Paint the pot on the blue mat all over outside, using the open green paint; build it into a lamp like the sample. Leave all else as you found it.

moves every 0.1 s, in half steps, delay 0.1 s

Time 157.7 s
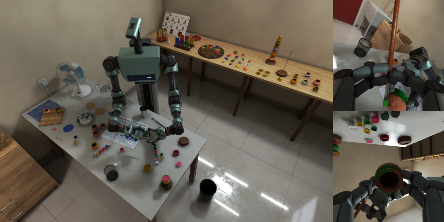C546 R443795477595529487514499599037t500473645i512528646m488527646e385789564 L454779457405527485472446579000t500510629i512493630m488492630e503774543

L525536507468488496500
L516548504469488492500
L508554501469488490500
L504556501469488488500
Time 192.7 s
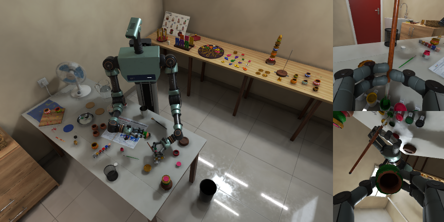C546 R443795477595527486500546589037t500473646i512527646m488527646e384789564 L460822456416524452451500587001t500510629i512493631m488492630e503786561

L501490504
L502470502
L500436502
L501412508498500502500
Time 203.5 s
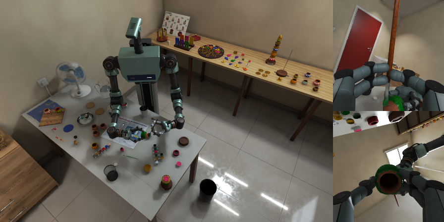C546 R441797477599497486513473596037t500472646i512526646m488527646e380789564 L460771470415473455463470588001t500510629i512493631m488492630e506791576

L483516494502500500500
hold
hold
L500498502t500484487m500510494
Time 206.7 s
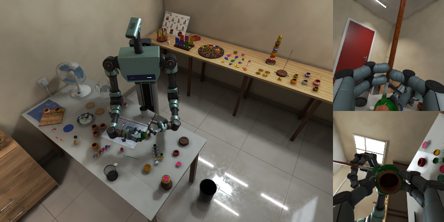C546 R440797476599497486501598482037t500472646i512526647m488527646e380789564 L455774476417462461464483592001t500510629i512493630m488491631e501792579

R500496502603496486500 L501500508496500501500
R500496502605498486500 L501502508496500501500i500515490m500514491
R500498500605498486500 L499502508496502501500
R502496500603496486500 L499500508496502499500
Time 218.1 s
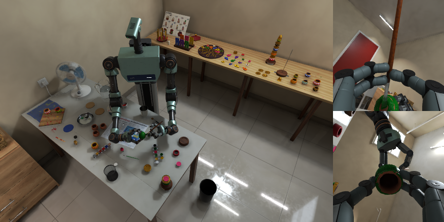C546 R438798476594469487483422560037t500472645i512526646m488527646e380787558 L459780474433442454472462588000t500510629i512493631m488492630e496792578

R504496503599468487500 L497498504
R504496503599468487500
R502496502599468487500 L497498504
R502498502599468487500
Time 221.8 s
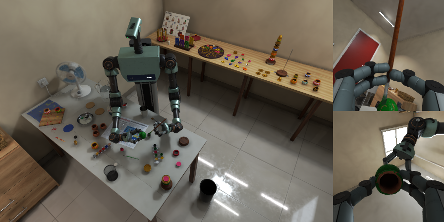C546 R439798476594469487512493599037t500472645i512526646m488527646e380787559 L467776473428448454469464588000t500510629i512494631m488491630e504792579

R498498502432522509500 L491538477501498464500
R500498502416528511500 L491538479503498464500
R499498504412528510500 L493538479503498462500
R499498504412528510500 L493536479501500462500
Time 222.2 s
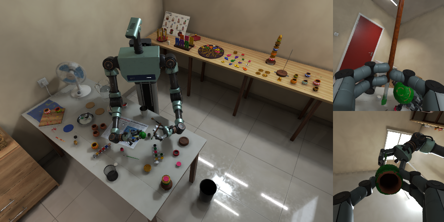C546 R439798476594469486524535591037t500472645i512526646m488527646e380787559 L465785468418469453460472588000t500510629i512494631m488491630e507791575

R500498502416528511500 L491538479501500462500
R500498502447518507500 L491538479501500464500
R500498502479506503500 L491538479503498464500
L491536479503498462500
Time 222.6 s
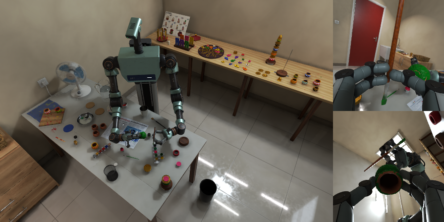C546 R439798476594469487533577554037t500472645i512526646m488527646e380787559 L463794463412492452454484587000t500510629i512494631m488491630e508789570

L491536479501498464500
L491540479501500466500
L490546483502500470500
L493552491501500480500
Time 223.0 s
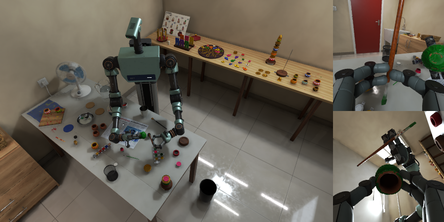C546 R439798476594470487533579552037t500472645i512526646m488527646e380787558 L461804458414516452451496587000t500510629i512494631m488491630e506788566

L498554498
L500534502500498498500
L500510502
hold
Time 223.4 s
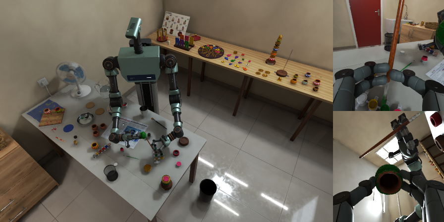C546 R439798476594469487533579553037t500472645i512526646m488527646e380787558 L460814457416524452450500587000t500510629i512494631m488491630e504787564

hold
L497510504
L497524506
L497530506
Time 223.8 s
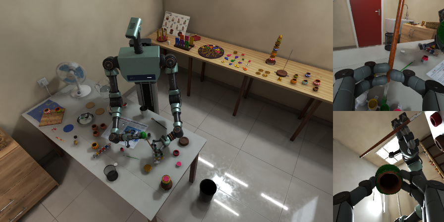C546 R439798476594469487533579553037t500472645i512526646m488527646e380787558 L460815457416524451450500586000t500510629i512494631m488491630e504787564

L499530504
L500522502
L500512502
L500506502
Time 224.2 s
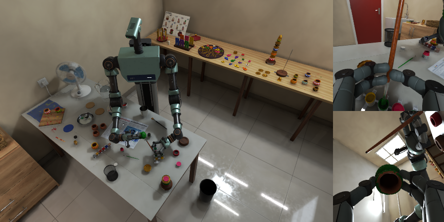C546 R439798476594470487533579553037t500472645i512526646m488527646e380787558 L460822457416524451450500586000t500510629i512494631m488491630e503787563

L499502504
L499490504
L499472504
R500496502 L502440502
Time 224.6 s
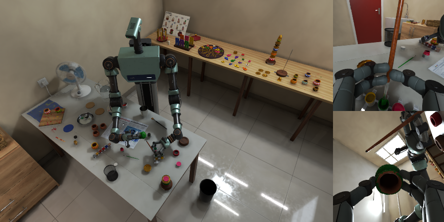C546 R439798476594469487533579553037t500472645i512526646m488527646e380787558 L460821457416524451450500586000t500510629i512494631m488491630e503787563

L501418504500502502500
L503420510500502512500
L504430517499500522500
L505444521498500530500
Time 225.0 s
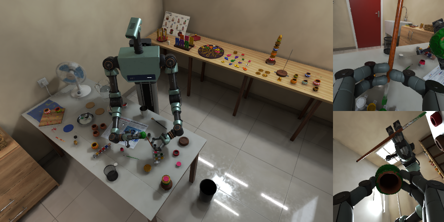C546 R439798476594469487533579553037t500472645i512526646m488527646e380787559 L460807458415521452450498587000t500510629i512494631m488491630e505788565

L507452521497502536500
L509456523497502538500
L509456523497500538500
L509454525499500538500
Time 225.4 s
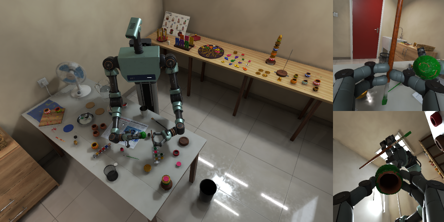C546 R439798476594469487533579553037t500472645i512526646m488527646e380787558 L461797461412503452452488587000t500510629i512494631m488492630e507789569

L507454525499502538500
L507456525497502538500
L507456525497500538500
L507454525497500538500
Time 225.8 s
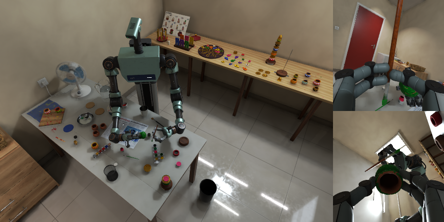C546 R439798476594469487533579553037t500472645i512526646m488527646e380787558 L464786467415475453458475587000t500510629i512494631m488492630e507790574

L505454525497502538500
L505454525497502538500
L503462523499500534500
L489482519499500526500
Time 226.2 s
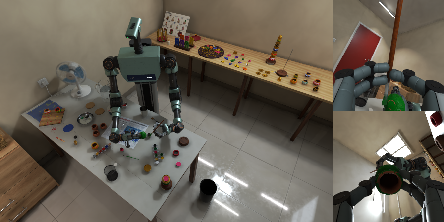C546 R439798476594469487533579553037t500472645i512526646m488527646e380787558 L465776472425452454467466588000t500510629i512493631m488492630e504792578

L476504513498500518500
L475516507
L479518503500502502500
R500498502 L488510502
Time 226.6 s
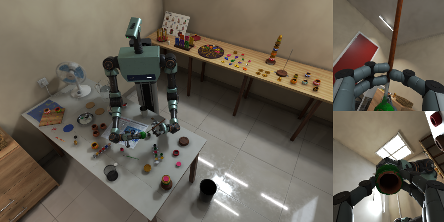C546 R439798476594469487533579553037t500472645i512526646m488527646e380787558 L462775475433442454472462588000t500510629i512493631m488492630e498793579

hold
hold
hold
L500500502
L498500502
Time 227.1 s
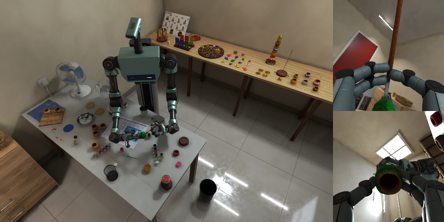C546 R439798476594469487533579553037t500472645i512526646m488527646e380787558 L461777475433442454473462588000t500510629i512493631m488492630e497793579

L492508501
R500498502494502501500 L488514502
R500498502459514505500 L490510501
R502496502422526510500 L494502501
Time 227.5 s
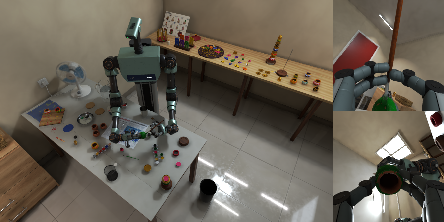C546 R438798476594470487533579551037t500473645i512526646m488527646e380787558 L459779475433442454473462588000t500510629i512494631m488491630e496793578

R504496503406530512500
R504496503401532513500t500514497i500488496m500488497
R502496502399532513500 L498496502
R502498502399532513500
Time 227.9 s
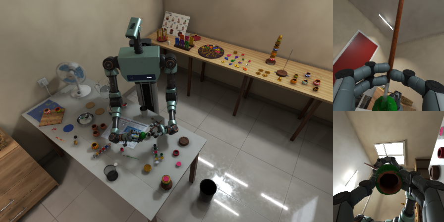C546 R438798476594469487529595488037t500473645i512526646m488527646e380787559 L459779474432442454473462588000t500510629i512494631m488492630e496793578

R502498502399534513500
R504496503399532513500
R504496503399532513500
R502496502401532513500
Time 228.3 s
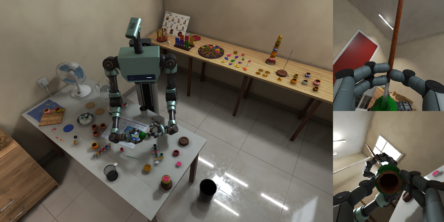C546 R438798476594469487509562422037t500472645i512526646m488527646e380787559 L459779474432442454473462588000t500510629i512493631m488492630e496793578

R502498502399534513500 L497498504
R502498502397534512500
R504498503399532513500
R504496503401532513500 L500498502
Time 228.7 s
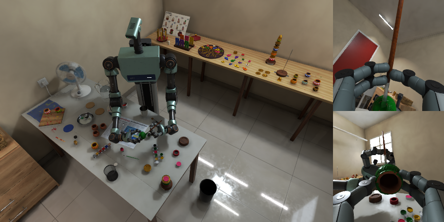C546 R438798476594469486484494401037t500472645i512526646m488527646e380787559 L459779475432442454473462588000t500510629i512493631m488492630e496793578

R504496503401532513500 L500500502
R502498502401532513500
R502498502401532513500
R502498502408530512500 L500498500
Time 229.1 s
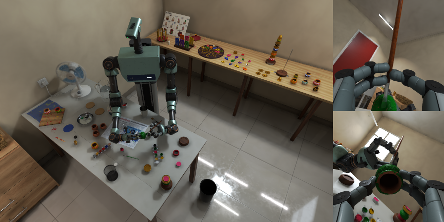C546 R438798476594469487468430437037t500472645i512527646m488527646e380787558 L459779475432442454473462588000t500510629i512493631m488492630e496793578

R502496502440520508500 L504492499
R504496503479508505500 L508486499500500500500
R504496503497502510500 L506482501497500490500
R504494503504500517500 L498482502497500479500
